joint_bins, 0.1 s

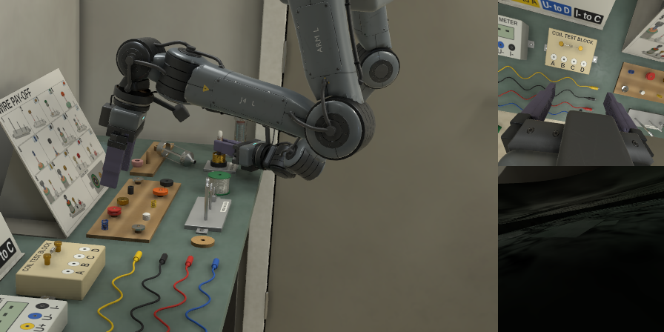R joints -17 21 -24 58 56 27 -128, 365 -451 65, 94 -34 -1, 34 94 0, 15. L joints -25 6 -2 130 3 -95 16, 323 261 196, 19 5 -98, 25 -97 0, 94. Torso joints 561. Base. Camera -297 1542 641, 27 -92 -29, -95 -30 6

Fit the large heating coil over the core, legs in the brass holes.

130 127 129 124 128 130 129 24 128 128 128 128 128 128 128 255 128 128 128 128
